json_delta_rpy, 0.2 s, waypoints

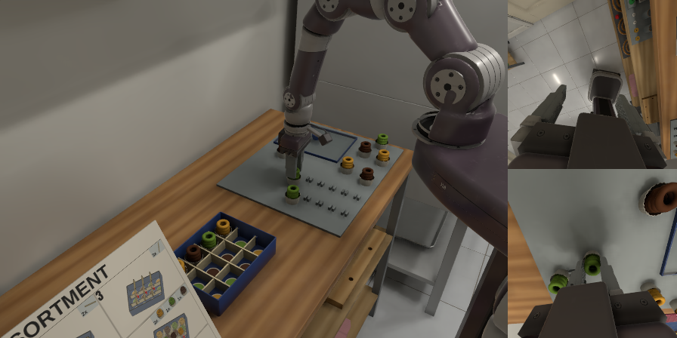R 179 -547 51, 0 0 -100, -79 -61 0, 30. L 426 230 267, 0 0 -100, 0 -100 0, 94. Base. Camera 682 311 727, -34 -76 -56, -91 40 0

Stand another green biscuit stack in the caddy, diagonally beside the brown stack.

{"right": {"position": {"x": -0.4, "y": -0.5, "z": 15.8}, "rotation": {"roll": 0.0, "pitch": -0.1, "yaw": 0.0}, "grip": 0.25}, "base": {"forward": 0.2, "left": 0.1, "turn_left": 0.0}}
